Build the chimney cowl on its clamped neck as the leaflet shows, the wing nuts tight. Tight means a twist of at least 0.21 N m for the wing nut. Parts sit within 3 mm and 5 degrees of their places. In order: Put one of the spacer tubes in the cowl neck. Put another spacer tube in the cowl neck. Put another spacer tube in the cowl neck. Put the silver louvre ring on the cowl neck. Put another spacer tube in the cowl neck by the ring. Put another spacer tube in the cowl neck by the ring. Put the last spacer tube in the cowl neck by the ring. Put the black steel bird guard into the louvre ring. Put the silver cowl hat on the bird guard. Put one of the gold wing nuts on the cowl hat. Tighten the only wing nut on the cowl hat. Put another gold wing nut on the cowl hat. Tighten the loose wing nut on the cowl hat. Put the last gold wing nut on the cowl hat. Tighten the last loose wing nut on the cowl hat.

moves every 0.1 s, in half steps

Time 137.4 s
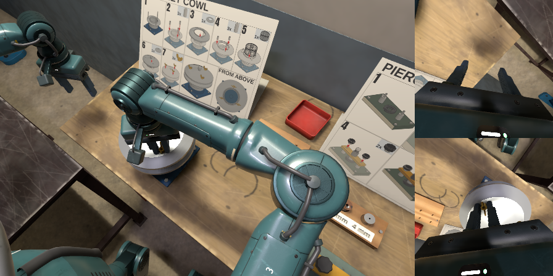C561 R466635317500600500401500488020e528581275 L399644371500600500402500522068e345579320

hold
hold
R500498500
R500492500
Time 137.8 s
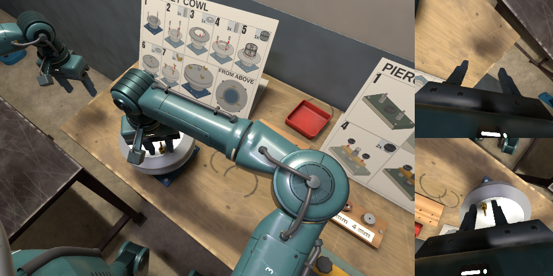C561 R466635317500600500401500488034e528581275 L399644371500600500402500522068e345579320

R500486498
R495488481500492500500
R490494464500482500500
R478498462500478500500
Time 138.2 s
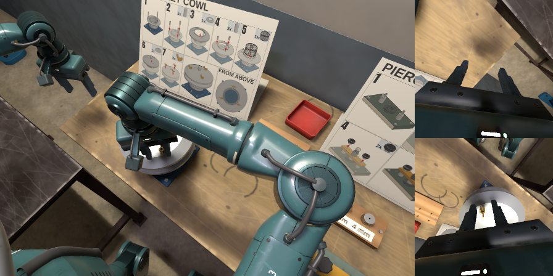C561 R465633312500600500402500480034e529580274 L399644371500600500402500522068e345579320

R468500475500476500500
R462500496498476500500
R466500513498476502500
R471500528500476502500
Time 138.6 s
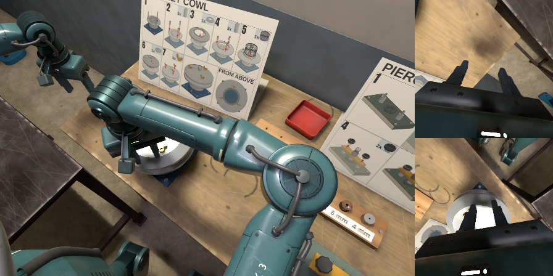C561 R458633312500600499407500464034e525580277 L399644371500600500402500522068e345579320

R482502536502476500500
R500502536502476500500
R520502529500476500500
R536500518500476500500
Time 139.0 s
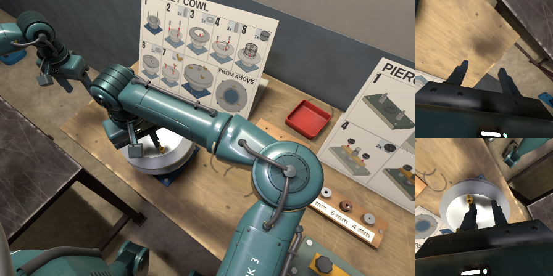C561 R459633318500600499415499448033e522582279 L399644371500600500402500522068e345579320

R542500503500476500500e529500484
R543500485502476500500e538498478
R537500470502476500500e541498474
R525500459500476498500
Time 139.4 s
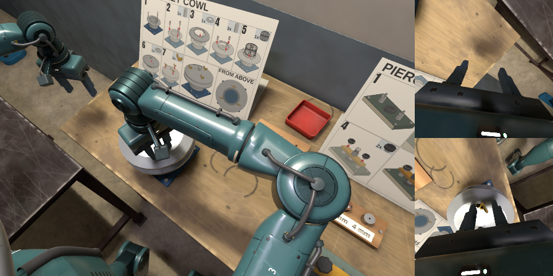C561 R466633314499600500425500434034e529582275 L399644371500600500402500522068e345579320

R507500457500476498500
R488500462500476500500
R472500471498476500500
R463500490498476500500
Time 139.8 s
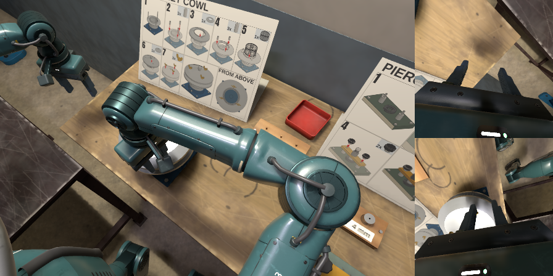C561 R464633308500600500438500422034e531582273 L399644371500600500402500522068e345579320

R462500510500476500500
R470502526500476500500
R477502531500476502500
R497500534500476500500
